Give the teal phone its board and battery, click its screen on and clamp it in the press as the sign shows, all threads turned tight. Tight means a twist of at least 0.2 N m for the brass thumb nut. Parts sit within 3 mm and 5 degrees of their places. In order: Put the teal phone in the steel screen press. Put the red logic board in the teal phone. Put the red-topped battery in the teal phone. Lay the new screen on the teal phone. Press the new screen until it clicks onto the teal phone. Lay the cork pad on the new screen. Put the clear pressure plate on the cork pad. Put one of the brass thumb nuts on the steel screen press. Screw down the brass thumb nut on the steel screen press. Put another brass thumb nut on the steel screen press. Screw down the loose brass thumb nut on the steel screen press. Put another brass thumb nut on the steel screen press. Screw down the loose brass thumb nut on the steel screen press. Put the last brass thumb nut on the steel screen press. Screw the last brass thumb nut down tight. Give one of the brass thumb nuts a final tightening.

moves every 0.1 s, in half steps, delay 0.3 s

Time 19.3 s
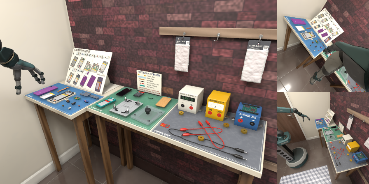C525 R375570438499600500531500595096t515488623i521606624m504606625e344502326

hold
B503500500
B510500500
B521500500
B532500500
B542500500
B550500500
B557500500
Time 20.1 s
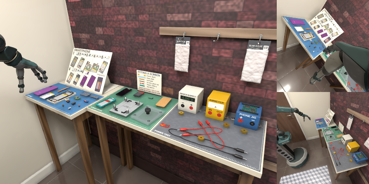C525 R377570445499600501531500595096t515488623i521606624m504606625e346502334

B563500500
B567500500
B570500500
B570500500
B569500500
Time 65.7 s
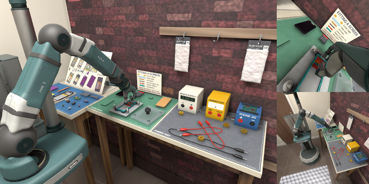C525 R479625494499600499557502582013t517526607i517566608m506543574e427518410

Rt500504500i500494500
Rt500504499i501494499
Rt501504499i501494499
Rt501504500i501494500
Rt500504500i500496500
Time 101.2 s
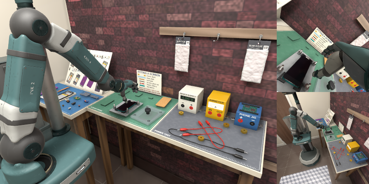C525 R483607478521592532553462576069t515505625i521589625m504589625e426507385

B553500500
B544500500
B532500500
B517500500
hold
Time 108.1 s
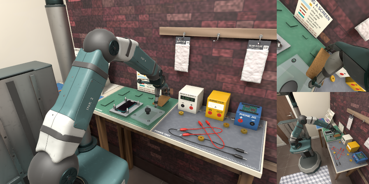C525 R522615474501600502553498584096t515480619i521613620m504612622e469519382

R486500427
R491500447498504502500
R498502470
hold
R505502495
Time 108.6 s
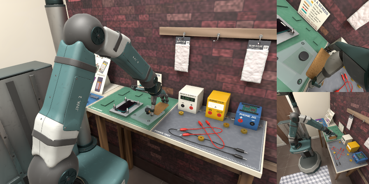C525 R517615456502600502556497582096t515480619i521612621m504612623e464512371

hold
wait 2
B497500500
B487500500
B473500500
B459500500
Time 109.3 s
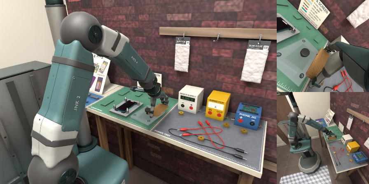C525 R517616454501600501557498582096t515480619i521612621m504612623e463511369

B448500500
B441500500
B437500499
B437500499
B441500499
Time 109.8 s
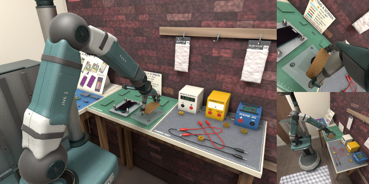C525 R505616462501600502557498582096t515480619i521612621m504612623e451511378

B449500500
B459500500
B472500500
B486500500
hold
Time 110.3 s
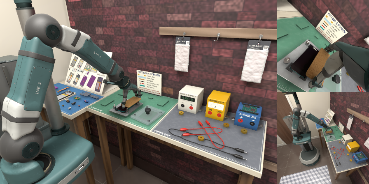C525 R478616482501600501557498582096t515480619i521612621m504612623e422511398

hold
hold
hold
hold
hold
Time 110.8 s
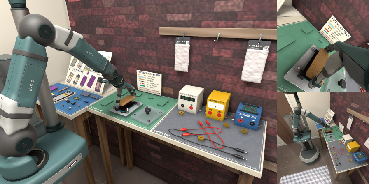C525 R474616485501600502557498582096t515480619i521612621m504612623e419511400

R501518504
R501534510
R501536508
R500526502
R500518500
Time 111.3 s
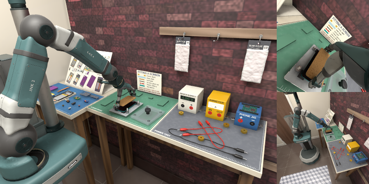C525 R473618485501600501557498582096t515480619i521612621m504612623e420511401

R500514500
hold
hold
hold
Rt499502501i500498501
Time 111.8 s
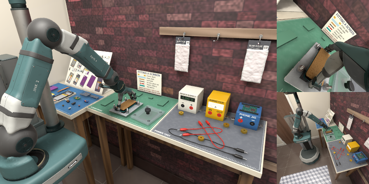C525 R474624486501600502557498582096t515480619i521612621m504613623e422513405

Rt500501500i500499500m500499500
Rt500499499i500501499m500501499
Rt498497498i500503498m500503498
Rt500495497i500505497m500505497
Ri500505497m500506496
Rt501499499i500503498m500503497
hold
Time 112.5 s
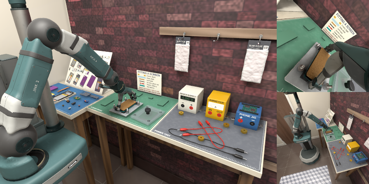C525 R474624486501600502557498582096t514477617i521615619m504615621e422514405

hold
Ri500499500
R500496500
R500480500502500498500
R500462498505500495500
R497454496515500490500
R497456496524500483500
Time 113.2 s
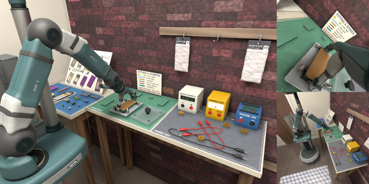C525 R474623486501600502557498582096t515475616i521618617m504619618e422513404

R497460496528500480500
R497462494528500480500
R495466495528500480500
R496470497526500482500
R498480498517500490500
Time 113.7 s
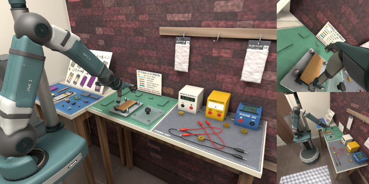C525 R474613486512598517556480580096t515475616i521618617m504619618e417509398

hold
hold
hold
hold
hold
